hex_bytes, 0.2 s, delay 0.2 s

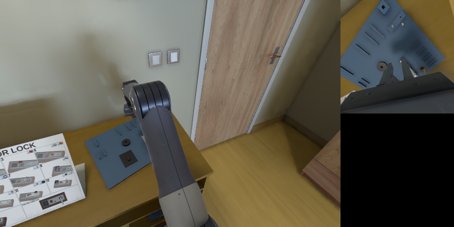R -175 605 657, 2 100 6, 99 -3 15, 25. Base. Camera 734, 0 64 77, 100 0 0

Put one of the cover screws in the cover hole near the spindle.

9CE8C98F281683989AC4F800800800
